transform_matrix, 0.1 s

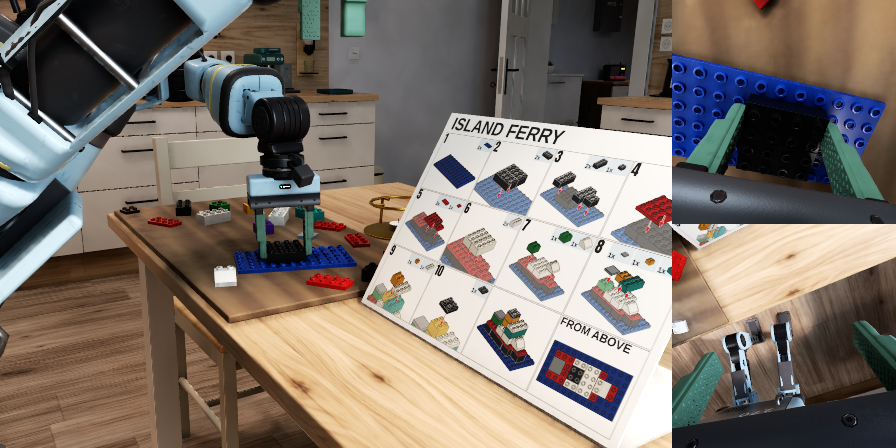R 417 -200 371, 0 0 -100, 0 -100 0, 110. L 472 161 40, 2 -1 -100, -99 13 -2, 63. Base. Camera 190 -823 341, 34 91 -25, 94 -35 0
right matrix: 1.000 0.000 0.002 0.417 0.000 -1.000 0.001 -0.200 0.002 -0.001 -1.000 0.371; gripper: 0.110
left matrix: -0.134 -0.991 0.017 0.472 -0.991 0.134 -0.009 0.161 0.007 -0.018 -1.000 0.040; gripper: 0.063
base: 0.000 0.000 0.000

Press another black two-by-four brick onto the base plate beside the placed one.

right matrix: 1.000 0.000 0.000 0.419 0.000 -1.000 0.000 -0.199 0.000 0.000 -1.000 0.371
left matrix: -0.138 -0.990 0.002 0.472 -0.990 0.138 -0.002 0.163 0.002 -0.002 -1.000 0.034; gripper: 0.051
